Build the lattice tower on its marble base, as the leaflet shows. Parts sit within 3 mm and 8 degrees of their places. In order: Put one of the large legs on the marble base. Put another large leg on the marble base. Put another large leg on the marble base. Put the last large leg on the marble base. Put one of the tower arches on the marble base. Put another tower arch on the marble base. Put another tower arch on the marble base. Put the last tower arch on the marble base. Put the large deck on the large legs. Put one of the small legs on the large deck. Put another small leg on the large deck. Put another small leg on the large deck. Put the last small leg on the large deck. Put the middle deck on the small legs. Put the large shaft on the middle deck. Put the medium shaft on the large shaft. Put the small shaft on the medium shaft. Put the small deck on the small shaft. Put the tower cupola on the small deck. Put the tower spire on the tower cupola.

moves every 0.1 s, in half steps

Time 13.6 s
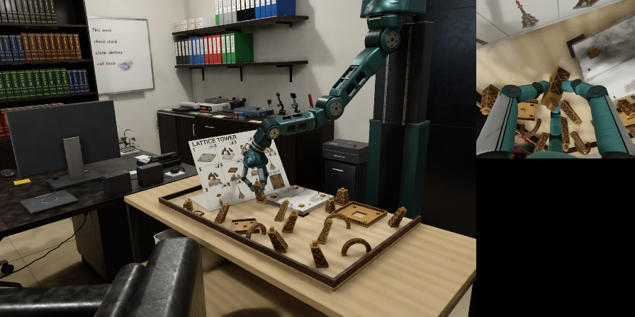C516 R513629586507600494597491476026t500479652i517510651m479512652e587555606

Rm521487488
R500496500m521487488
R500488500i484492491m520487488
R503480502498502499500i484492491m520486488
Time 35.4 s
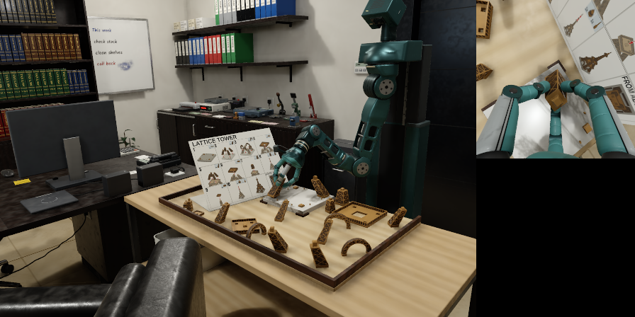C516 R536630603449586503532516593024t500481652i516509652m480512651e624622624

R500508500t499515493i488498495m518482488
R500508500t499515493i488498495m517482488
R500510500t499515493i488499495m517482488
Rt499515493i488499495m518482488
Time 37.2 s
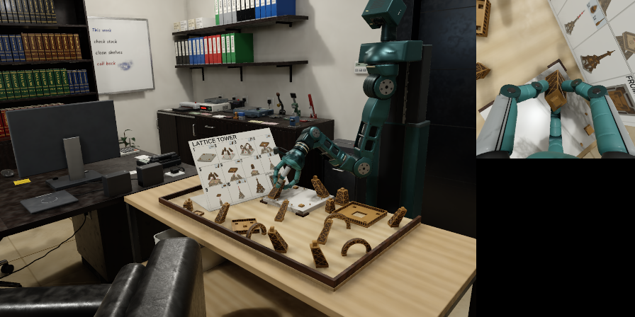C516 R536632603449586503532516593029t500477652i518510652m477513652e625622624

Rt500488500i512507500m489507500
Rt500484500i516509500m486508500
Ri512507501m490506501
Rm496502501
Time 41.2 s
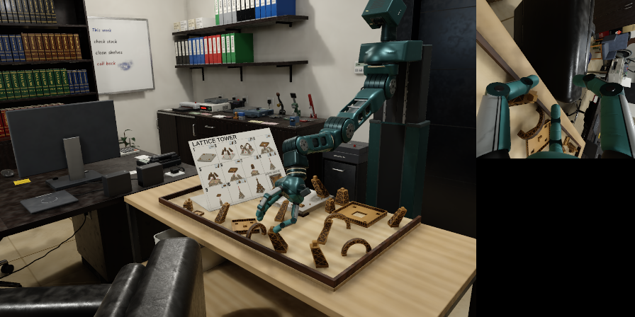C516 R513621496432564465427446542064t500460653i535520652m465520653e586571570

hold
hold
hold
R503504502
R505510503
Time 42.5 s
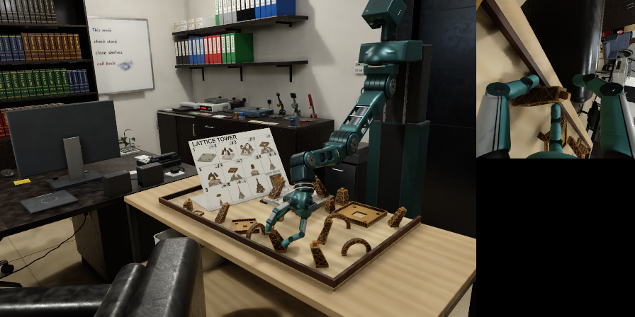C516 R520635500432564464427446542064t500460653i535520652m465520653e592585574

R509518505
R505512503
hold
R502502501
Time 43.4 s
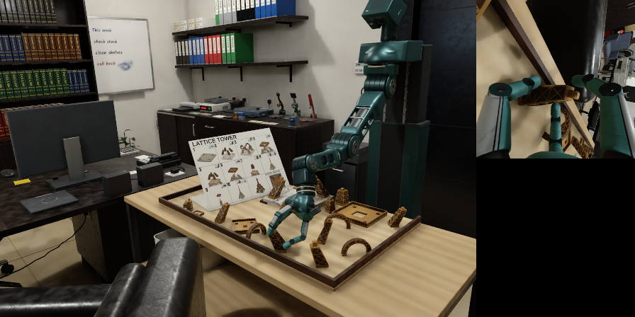C516 R521637500432564464427446542057t500464653i533519652m468518653e593587575

Rt500506500i496497500m505497500
Rt500506500i496497500m505497500
Rt500506500i496498500m505497500
Rt500500499i496497500m501500499
Rt500505498i495497498m507496497
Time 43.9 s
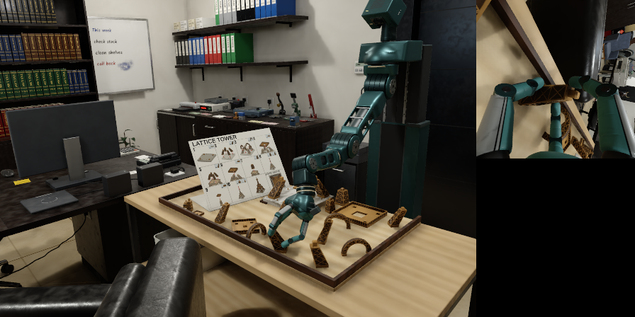C516 R521637500432564464427446542050t500468653i529517653m470517654e593587575

Rt500511496i488493495m515491494
Rt500518494i481489492m522487491
Rt500517494i480489492m523486490
R500496500
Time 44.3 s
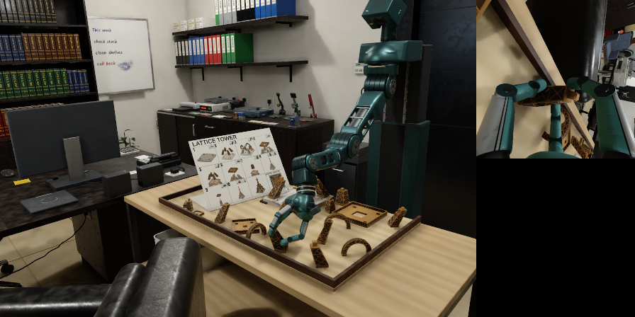C516 R521637500432564464427446542031t500477650i520512650m477513651e593587575

R500492500t500511496i487493495m519489492
R498484499t500511496i492496497
R498480499t500512496i495498498
R498476499i498500500m517489492
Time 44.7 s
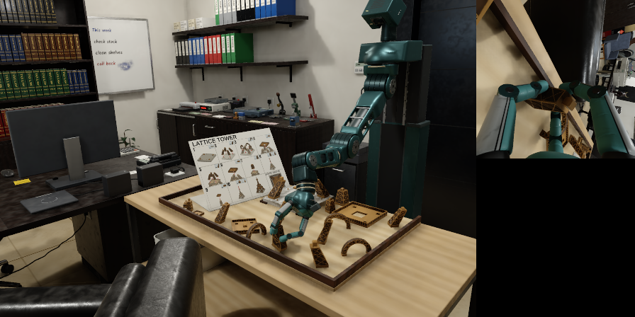C516 R521634500432564464427446542025t500477651i513508647m479512650e593587575

R500476500t500513495i499500500m516489492
R500480500m516488492
R500486500i498499499m516488492
R500492500m515487492
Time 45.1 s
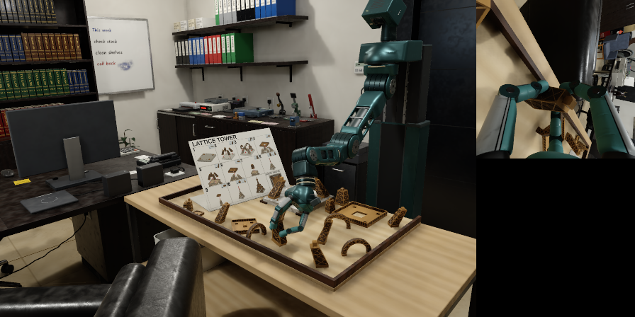C516 R521630500432564464427446542025t500477651i514508648m479512650e593587575

Rt499513494m515487492
Rt499513494m515486492
Rt499513494m515486492
R502498501t499513494i498500499m515486491
R502490501m515485491
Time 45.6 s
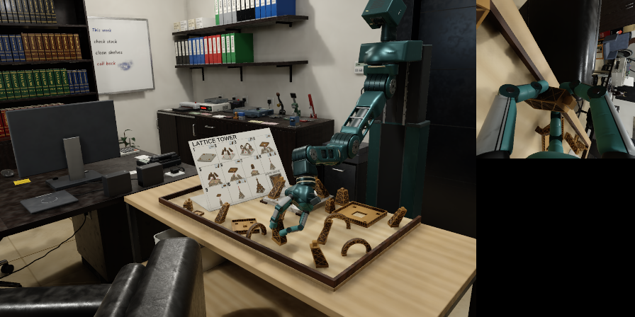C516 R521629500432564464427446542025t500477651i514508648m479512650e593587575

R502480501t499514494i499500500m515485491
R506466506503504499500t499514494m515484491
R512456512506510501500t499514494m515484491
R522458525509520505500t499514493m515484490
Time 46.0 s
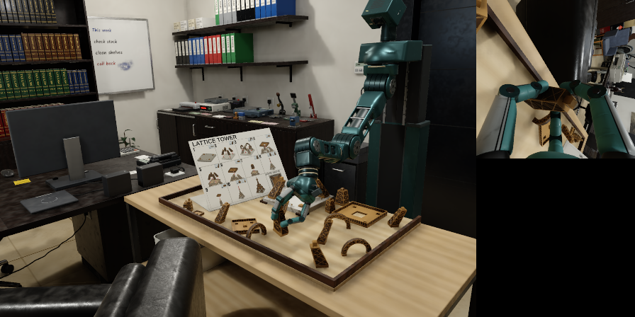C516 R522622502430564470430444545025t500477651i514508649m479512650e594588575

R535466540509530508500t499514493i500500499m515484490
R551474559507542511500t499514493m514483491
R561478577504552516500t499514493m512484492
R568486588498556520500t499514493i500500501m512484492
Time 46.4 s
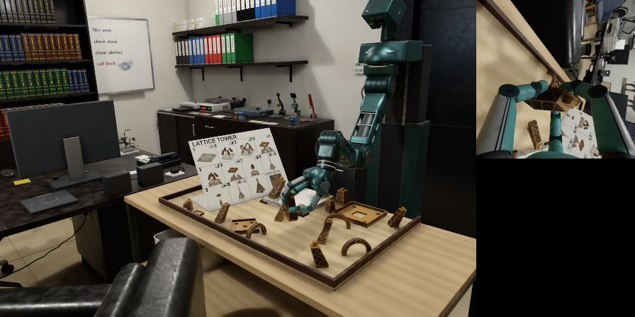C516 R533616517418558497453437562026t500477651i515509648m479512650e605598577

R570490594490556520500t499515493m513484492
R564494599484552518500t499515493i501500500m513483491
R557498602480550518500t499515493m513483491
R548500606474548512500t499515493m513483491
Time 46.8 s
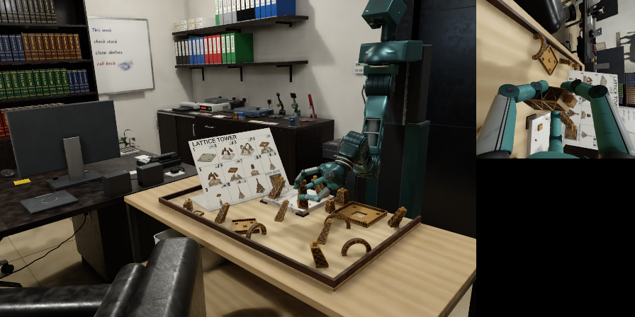C516 R546615539415549521487443581026t500477651i516509649m480512650e620612587

R537500609468548506500t499515493m512483491
R525502613462552498500t499515493m512483491
R514506612458554489500t499514493m512483492
R507510605458556481500t499515493m512483492
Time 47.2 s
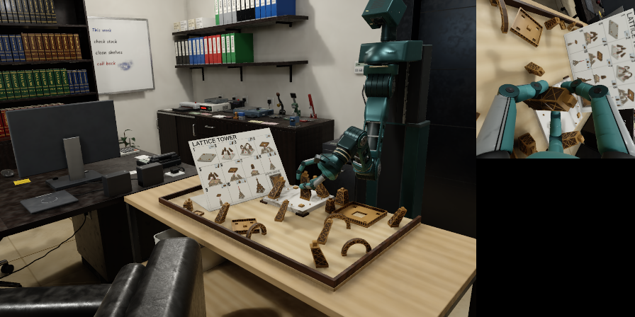C516 R552616563429561535519469593026t500477651i516509649m480512650e625618599

R499514598461556479500t499515493i500500501m512483492
R496520584469552479500t499515493m512483492
R496528568476544481500t499515493m512483492
R497536547485532486500t499514493i490494494m513485493
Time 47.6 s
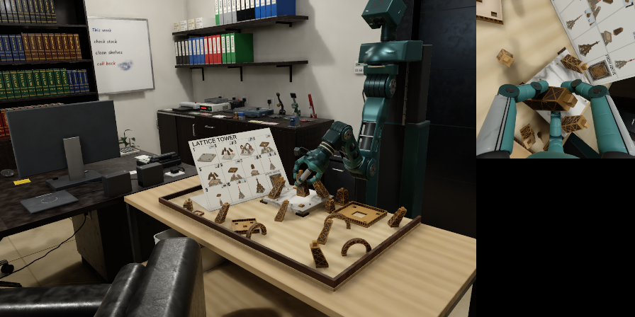C516 R552621580453578541548484586027t500477651i516509650m480512650e622619604

R499544529492520490500m513485493
R500538516496510495500t499515493i497498498m513483492
R501524505t499515493i502501501m514482491
R502512501t499515493m514482491
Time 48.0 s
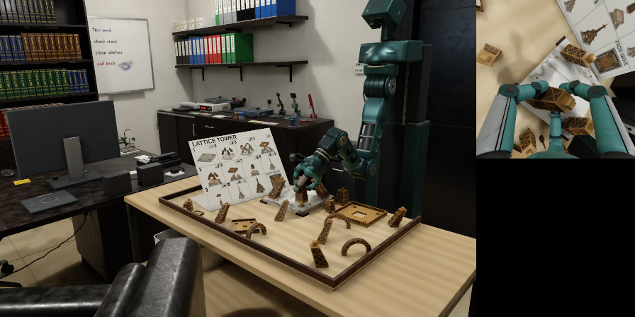C516 R552629583459581542553485583025t500478651i514508648m479512650e624620608

R500504500t499515493m513483491
Rt499514494i499499499m512483492
Rt499514494m512483492
Rt499514494m513483492
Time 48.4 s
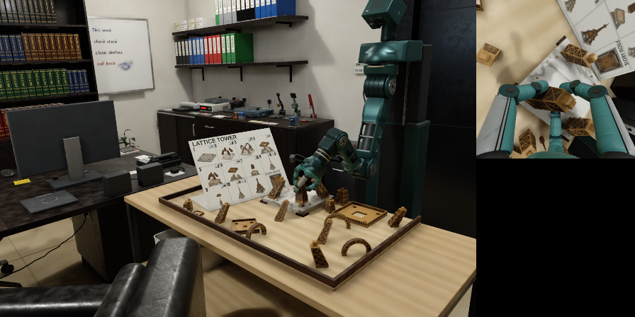C516 R552629583459581542553485583025t500477651i514508648m479512650e624620609

Rt499515493m513483491
Rt499515493m513483491
Rt499515493m513483491
Rt499515493i499499499m512483492
R500502500499500502500t499515493i499499499m512483492
R500506500496498502500t499515493i499499499m512483492
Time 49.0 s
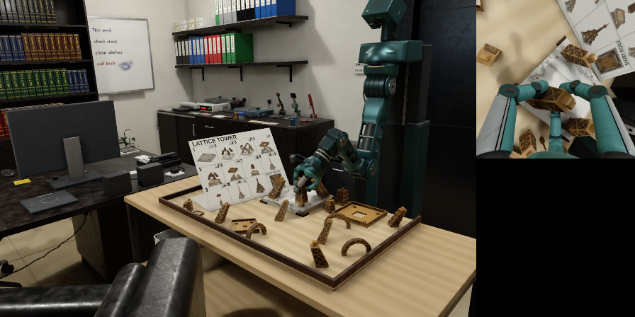C516 R552629583458581541553485583025t500477651i514508648m480512650e624621609

R500508500t499515493i499499499m512483492
R499510502t499515493i499499499m512483492
R499512502t499515493i499499499m512483492
R500510500t499515493m512483492
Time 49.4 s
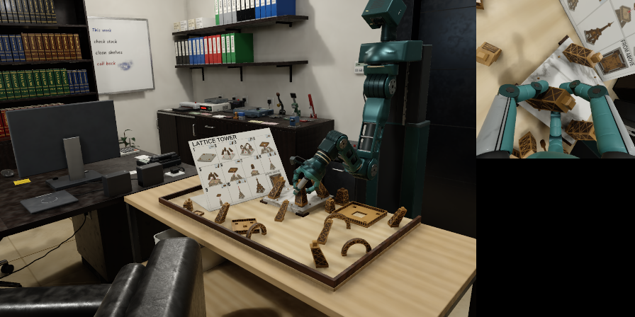C516 R552632584457581540553486584024t500477651i514508647m480512650e626621610

R500508500t499515493m512483492
R500508500t499515493i499499499m512483492
R500508500t499515493i499499499m512483492
R500508500t499515493i499499499m512483492
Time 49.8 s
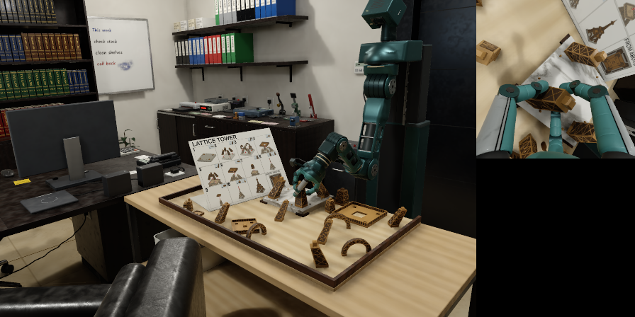C516 R552633584457581540553486584024t500477651i514508647m480512650e627622611

R500506500t499515493i499499499m512483492
Rt499515493i499499499m512483492
Rt499514493i499498499m511484493
Rt499514493i499498499m512484492
Rt499514493i499498499m512484492
Rt499514494i499498499m511484493
Rt499514494i499498499m511484493
Rt499514494i499498499m512484493
Rt499510496m509488495
Rt500504499i500499500m503496499
Rt500499500i501500500m499500500
Ri501501500
Rt500498500i502501500m499501500
Rt500498500i503501500m498501500
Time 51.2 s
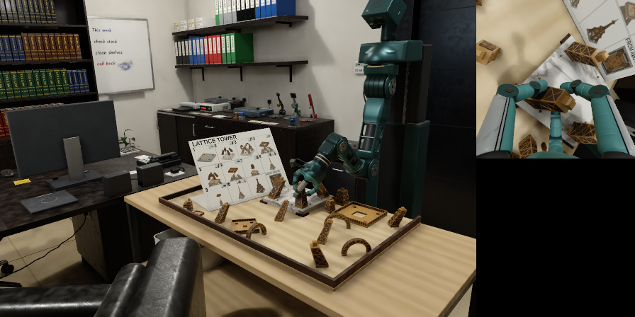C516 R552634584457581540553487584029t500475651i515509648m477513651e627622611

Rt500493500i507504501m495503500
Rt500485501i515508504m487507501
Rt500485501i517510504m488507501
Ri514508503
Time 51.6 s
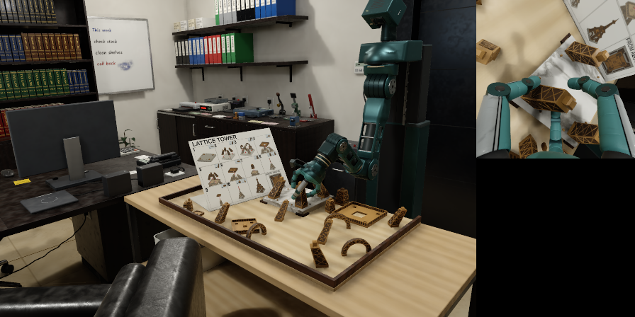C516 R552634584457581540553486584058t500461652i530517651m466519652e627622611

hold
Ri504502501
R502498501i502501501m499500501
R501492505
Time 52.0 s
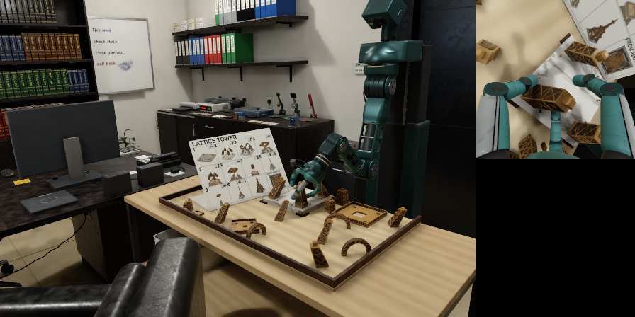C516 R552634584457581540553486584066t500458652i535520653m464521652e627622611

R501482510
R500464519i501500500
R502448527
R501436533499498502500
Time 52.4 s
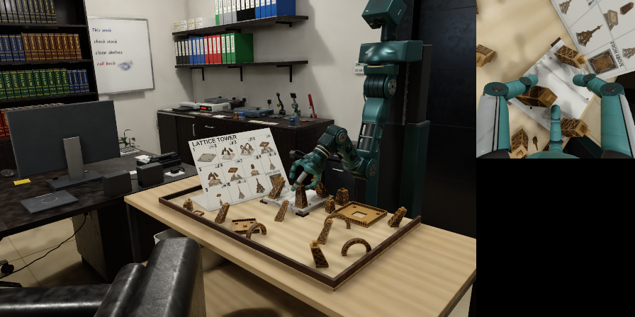C516 R552625588457581539552487584067t500458652i536521653m464521653e625621611

R501428533
R505434519501494503500
R505446499500486507500
R506458471502476513500
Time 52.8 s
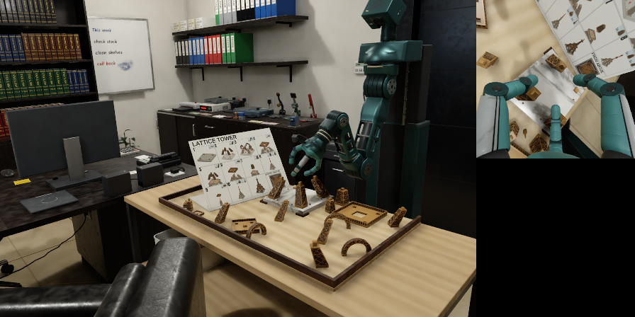C516 R553612591450579535546490588067t500458652i536521653m464521653e619619608

R508468449504468516500
R506476424506460520500
R504482404509454524500
R501490391513450524500
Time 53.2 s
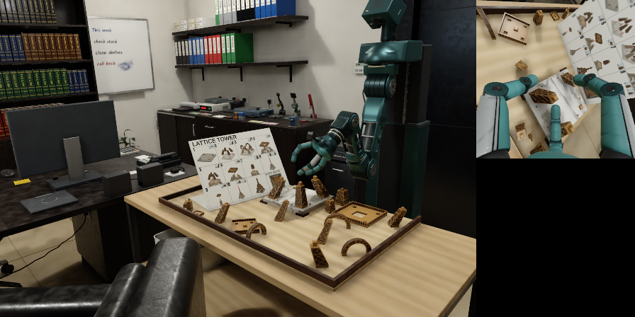C516 R553606573429568521518489598067t500458652i536521653m464521653e623619605

R498496387518452525500
R496498383518454525500
R492500381518456525500
R490502382518458525500
